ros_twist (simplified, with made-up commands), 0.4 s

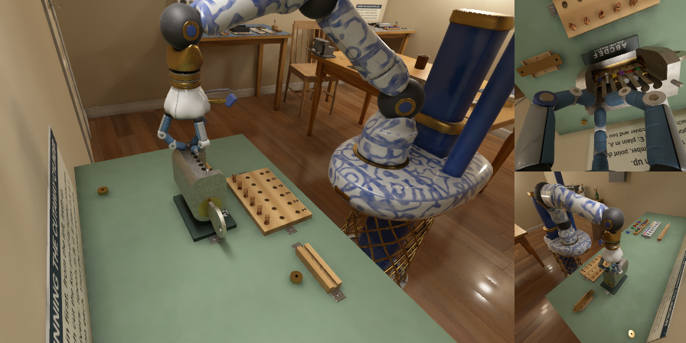R 596 -112 166, -1 0 -100, 75 67 -1, 17, tips 0 -17 132, 14 8 132, -14 8 132. Base. Camera 767 443 514, -44 -69 -58, -87 49 7

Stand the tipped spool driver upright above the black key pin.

twist: {linear: {x: -0.003, y: 0.002, z: 0.036}, angular: {x: 0.00, y: 0.00, z: 0.00}}
gripper: {position: 0.019}
thumb: {thumb_x: 0.000, thumb_y: -0.003, thumb_z: 0.002}
index: {index_x: 0.000, index_y: 0.000, index_z: 0.000}
middle: {middle_x: 0.000, middle_y: 0.000, middle_z: 0.000}
cmd_vel: {linear: {x: 0.000, y: 0.000}, angular: {z: 0.000}}
